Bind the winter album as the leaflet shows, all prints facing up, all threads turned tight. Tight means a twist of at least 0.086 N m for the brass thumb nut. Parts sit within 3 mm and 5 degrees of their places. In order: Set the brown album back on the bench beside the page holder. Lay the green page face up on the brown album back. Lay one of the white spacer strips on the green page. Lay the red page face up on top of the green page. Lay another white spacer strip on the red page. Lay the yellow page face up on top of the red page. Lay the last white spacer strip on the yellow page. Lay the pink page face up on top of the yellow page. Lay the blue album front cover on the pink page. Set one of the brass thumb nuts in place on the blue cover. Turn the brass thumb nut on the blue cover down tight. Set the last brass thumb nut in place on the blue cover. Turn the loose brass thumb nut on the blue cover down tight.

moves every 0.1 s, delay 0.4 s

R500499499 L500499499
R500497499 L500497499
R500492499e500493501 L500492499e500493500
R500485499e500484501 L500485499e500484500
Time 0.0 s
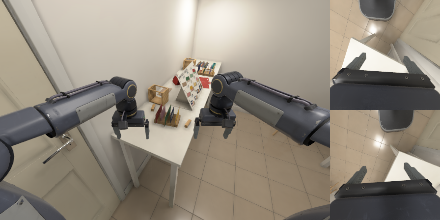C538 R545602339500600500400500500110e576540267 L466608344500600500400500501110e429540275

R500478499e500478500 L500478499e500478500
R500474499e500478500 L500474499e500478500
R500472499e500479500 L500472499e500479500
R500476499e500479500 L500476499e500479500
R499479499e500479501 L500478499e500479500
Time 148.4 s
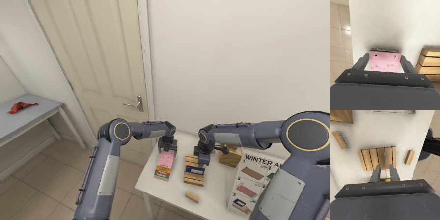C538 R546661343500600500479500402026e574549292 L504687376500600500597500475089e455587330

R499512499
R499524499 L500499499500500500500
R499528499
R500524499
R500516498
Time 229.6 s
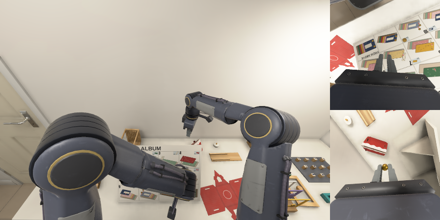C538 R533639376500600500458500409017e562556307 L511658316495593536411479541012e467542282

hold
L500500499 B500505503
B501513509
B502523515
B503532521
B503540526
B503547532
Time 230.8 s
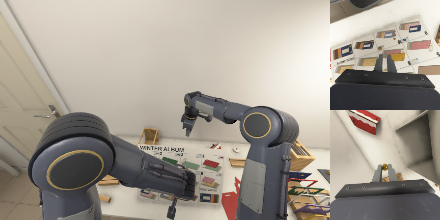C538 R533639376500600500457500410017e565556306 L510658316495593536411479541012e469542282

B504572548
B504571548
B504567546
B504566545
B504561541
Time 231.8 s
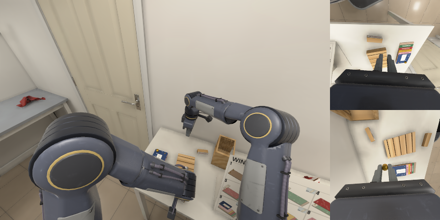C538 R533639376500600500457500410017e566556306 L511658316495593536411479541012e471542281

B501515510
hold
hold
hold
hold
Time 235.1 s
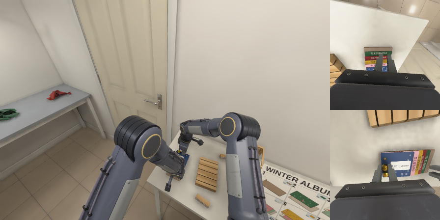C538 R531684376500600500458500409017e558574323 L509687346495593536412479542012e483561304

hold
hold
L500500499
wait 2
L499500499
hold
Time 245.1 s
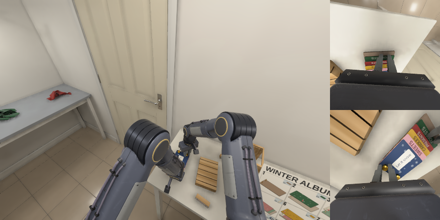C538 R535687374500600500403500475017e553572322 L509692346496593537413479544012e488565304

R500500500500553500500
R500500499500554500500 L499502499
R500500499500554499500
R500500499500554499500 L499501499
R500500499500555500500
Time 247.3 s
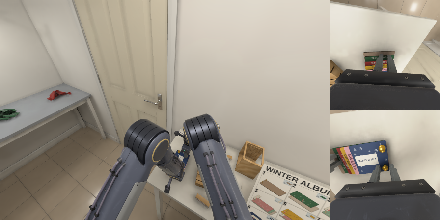C538 R535687374500600500542500591027e527572319 L509692346496593537413479544012e488565304

R499499499500446500500
R499499499500446500500
R500499499500447500500
R500499499500447500500 L499502499
R500499499500445500500
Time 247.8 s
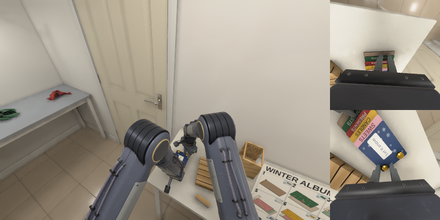C538 R535687374500600500456500590027e538571320 L509692346496593537413479544012e488565304

R499500499500445500500 L499501499
R500500499500447500500
R500499499501447500500
R500499499501447500500 L499502499
R499499499500446500500
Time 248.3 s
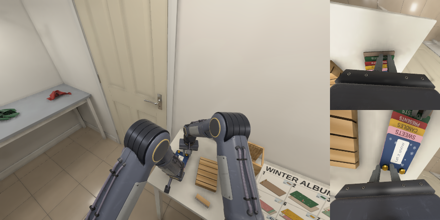C538 R535687374500600500400500502027e549571322 L509692346496593537413479544012e488565304

R499500499500447500500 L499501499
R500500499500446500500
R500499499500445499500
R499499499500446500500
R499499499500446500500
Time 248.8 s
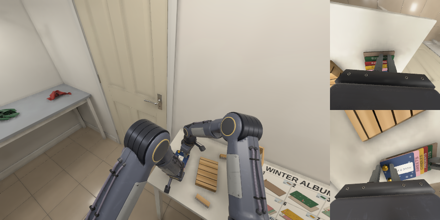C538 R535687374500600500435500424027e559573323 L509692346496593537413479544012e488565304

R500499499501446500500
R500499499501446500473
R500500499500446500500
R499500499500453500500
R499499499500490500500 L499502499
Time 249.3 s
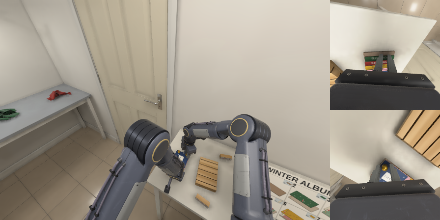C538 R535687374500600500537500407027e567577323 L509692346496593537413479544012e488565304

R499499499500530500500
R499499499500550500500 L499501499
R499499499500555500500
R499499499500554500500
R499499499500554500500
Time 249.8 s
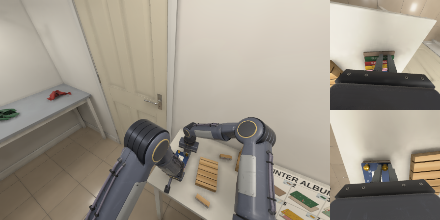C538 R535687374500600500592500460018e573581324 L509692346496593537413479544012e488565304

R499499499500554500500
R499499499500554500500
R499499499500554500500
R499499499500554500500
R499499499499553500500
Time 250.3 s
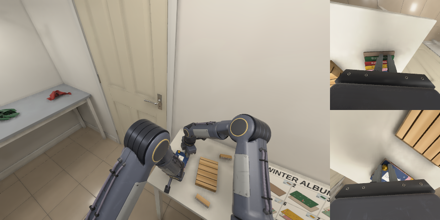C538 R535687374500600500517500401017e566576323 L509692346496593537413479544012e488565304

R499499499499553500500
R499499499500554500500
R499499499500554500500
R499499499500554500500
R500499499500553500500
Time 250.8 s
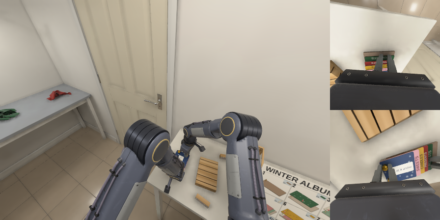C538 R535687374500600500427500432017e556573322 L509692346496593537413479544012e488565304

R500499499500553500500
R500499499500555500500
R499499499500553500500
R499499499500554500500 L499502499
R500499499500555500500
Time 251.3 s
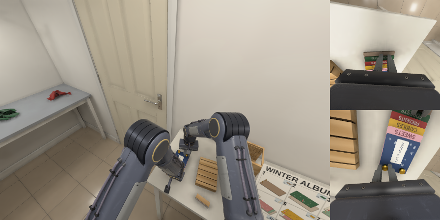C538 R535687374500600500401500514017e546571321 L509692346496593537413479544012e488565304

R500499499500554500500 L499501499
R500499499500555500500
R500499499500554500510
R500499499500554500509
R499499499500549499500
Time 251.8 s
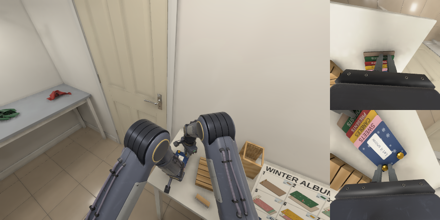C538 R535687374500600500457500590017e536571320 L509692346496593537413479544012e488565304

R499499499500533499500
hold
R501500499500502500500 L499502499
hold
hold
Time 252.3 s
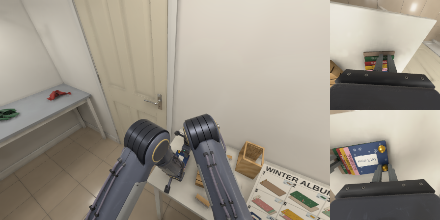C538 R535687374500600500559500581018e525573319 L509692346496593537413479544012e488565304

hold
R499499499500478500500 L499501499
R499499499500456500500
R500499499500447500500
R500499499500446500500
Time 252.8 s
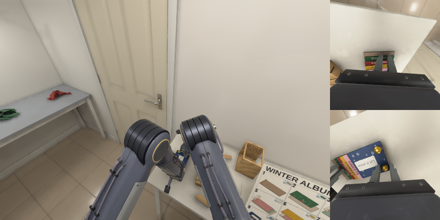C538 R535687374500600500567500574026e524573319 L509692346496593537413479544012e489565304

R500499499500445500500
R500499500500446500500
R500499499500445500500
R500499499500447500500
R500499499500447500500
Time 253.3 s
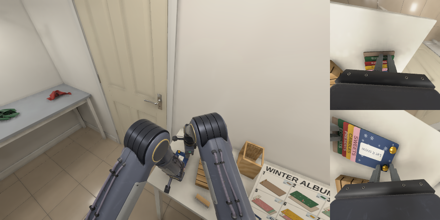C538 R535687374500600500494500600026e532571320 L509692346496593537413479544012e488565304

R500500499500446500500 L499502499
R499499499500447500500
R499499499500445500500 L499501499
R500499499500446500500
R500500499500447500500
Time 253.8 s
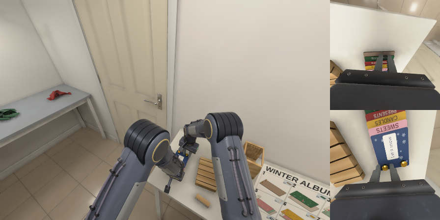C538 R536687374500600500413500550026e543570321 L509692346496593537413479544012e488565304

R500499499500446500500
R500499500501446500500 L499502499
R500499499501445500500
R499500499500446500500 L499501499
R499500499500447500500
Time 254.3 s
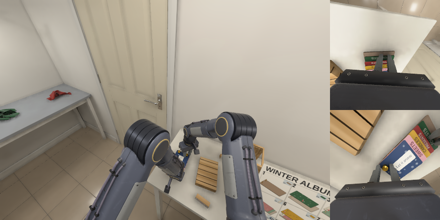C538 R535687373500600500411500455026e553572322 L509692346496593537413479544012e488565304

R499500499500447500500
R500499499500447500500
R500499499500446500500
R500499499501446500500
R499499499501446500474
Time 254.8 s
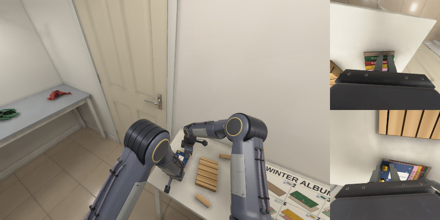C538 R536687374500600500489500401026e563575323 L509692346496593537413479544012e488565304

R499499499500446499500
R499500499500453499500
R499500499500490500500
R500500499500530500500
R500500499500551500500
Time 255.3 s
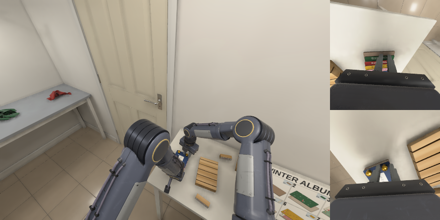C538 R536687374500600500577500436026e571579323 L509692346496593537413479544012e488565304

R500500499500555500500 L499502499
R500500499500554500500
R500500499500554500500
R500500499500554500500 L499501499
R500500499500554500500
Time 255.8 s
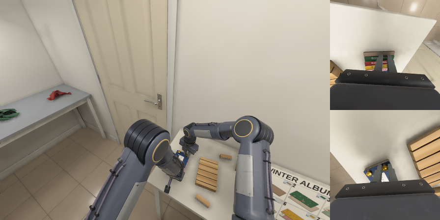C538 R536687374500600500561500421017e570579324 L509692346496593537413479544012e488565304

R500500499500554500500
R500500499500555500500
R500500499500555500500
R500500500500554500500
R500500500499554500500
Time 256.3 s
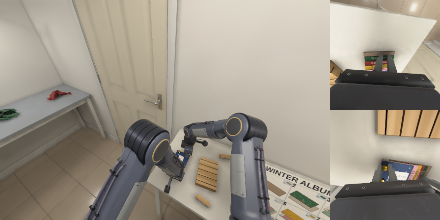C538 R536687374499600500469500405017e562575323 L509692346496593537413479544012e488565304

R500500500499554500500 L499502499
R500500500500553500500
R500500500500553499500
R500500500500553499500
R500500500500553499500
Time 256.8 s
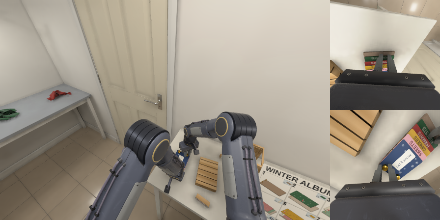C538 R536687374499600500403499476017e553572322 L509692346496593537413479544012e489565304

R500500500500555500500
R500500500500555500500 L499501499
R500500499500554499500
R500500499500554499500
R500500499500554499500
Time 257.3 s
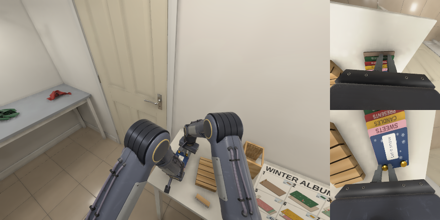C538 R536687374499600500426500567017e543571321 L509692346496593537413479544012e489565304

R500500499500554500510 L499502498
R500500499500554500509e483505499
R500500499500551500500
R500499499500532500500 L499501499
hold
